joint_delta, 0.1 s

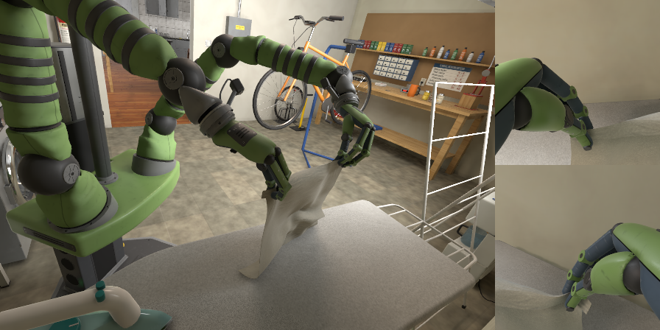R joints 80 -22 80 119 -17 11 55, 609 -213 1117, 38 30 -87, 82 -54 17, 0, tips 13 34 146, 24 47 145, 6 50 144. L joints -26 41 -24 64 48 54 -40, 747 -3 1118, -13 -48 -87, -82 54 -17, 2, tips 15 -29 147, 24 -45 144, 7 -47 145. Torso joints 383. Camera 647 -620 1371, -20 86 -46, 95 28 12

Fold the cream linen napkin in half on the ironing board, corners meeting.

R677510637485491435488500t502511499i498492496m500496498 L523572518425516490498498t500492500i498506498m500503499
